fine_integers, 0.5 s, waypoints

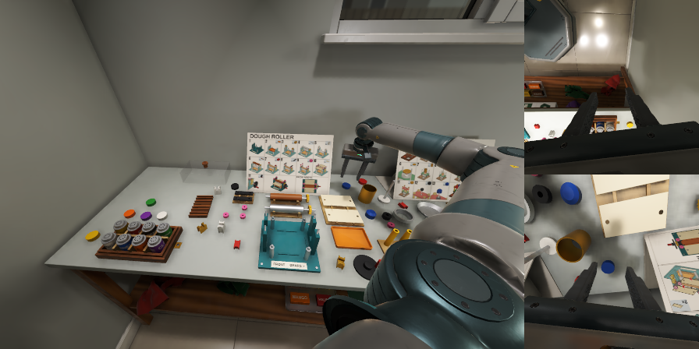R 422 -791 111, 10 -19 -98, 85 53 -2, 58. L 435 406 269, 23 -13 -97, 50 87 0, 58. Base. Head -36 36. Camera 124 -52 609, 65 -47 -59, -59 -81 0
42179,-79070,11068,14359,25887,-1758,5834,43524,40569,26943,7469,27844,-938,5753,0,0,0,-6268,6272

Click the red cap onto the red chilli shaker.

40652,-93827,8773,16493,24129,-2161,5834,43535,40569,26945,7468,27840,-947,5753,-3,-1,0,-6245,6274
